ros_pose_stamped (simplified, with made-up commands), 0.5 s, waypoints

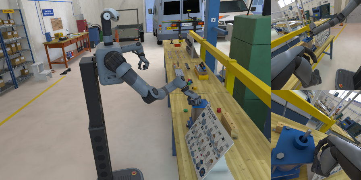R 632 -112 219, 5 -5 -100, 68 -73 7, 2, tips 17 32 108, 25 58 110, 6 43 74, -13 40 67. L 331 380 393, -33 -28 -90, -64 77 0, 10, tips 18 -28 108, 26 -65 109, 6 -44 74, -13 -40 67. Base. Camera 45 -1383 933, 11 92 -38, 99 -15 -7
right_pose: {position: {x: 0.6321, y: -0.1124, z: 0.2187}, orientation: {x: 0.930, y: 0.366, z: 0.012, w: 0.033}}
right_gripper: {position: 0.0023}
right_thumb: {thumb_x: 0.0173, thumb_y: 0.0319, thumb_z: 0.1077}
right_index: {index_x: 0.0249, index_y: 0.0581, index_z: 0.1097}
right_middle: {middle_x: 0.0056, middle_y: 0.0433, middle_z: 0.0744}
right_ring: {ring_x: -0.0131, ring_y: 0.0400, ring_z: 0.0666}
left_pose: {position: {x: 0.3306, y: 0.3800, z: 0.3933}, orientation: {x: 0.334, y: -0.916, z: 0.076, w: 0.207}}
left_gripper: {position: 0.0102}
left_thumb: {thumb_x: 0.0177, thumb_y: -0.0276, thumb_z: 0.1080}
left_index: {index_x: 0.0256, index_y: -0.0649, index_z: 0.1090}
left_middle: {middle_x: 0.0056, middle_y: -0.0436, middle_z: 0.0744}
left_ring: {ring_x: -0.0131, ring_y: -0.0405, ring_z: 0.0665}
base: {forward: 0.0000, left: 0.0000, turn_left: 0.000}

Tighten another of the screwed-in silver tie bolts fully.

right_pose: {position: {x: 0.6317, y: -0.1120, z: 0.2175}, orientation: {x: 0.961, y: 0.275, z: 0.009, w: 0.032}}
right_gripper: {position: 0.0000}
right_thumb: {thumb_x: 0.0213, thumb_y: 0.0539, thumb_z: 0.0949}
right_index: {index_x: 0.0239, index_y: 0.0360, index_z: 0.0936}
right_middle: {middle_x: 0.0056, middle_y: 0.0433, middle_z: 0.0714}
right_ring: {ring_x: -0.0131, ring_y: 0.0400, ring_z: 0.0636}
left_pose: {position: {x: 0.3312, y: 0.3800, z: 0.3931}, orientation: {x: 0.334, y: -0.916, z: 0.076, w: 0.207}}
left_thumb: {thumb_x: 0.0180, thumb_y: -0.0275, thumb_z: 0.1080}
left_index: {index_x: 0.0261, index_y: -0.0650, index_z: 0.1090}
left_middle: {middle_x: 0.0056, middle_y: -0.0437, middle_z: 0.0744}
left_ring: {ring_x: -0.0132, ring_y: -0.0404, ring_z: 0.0661}
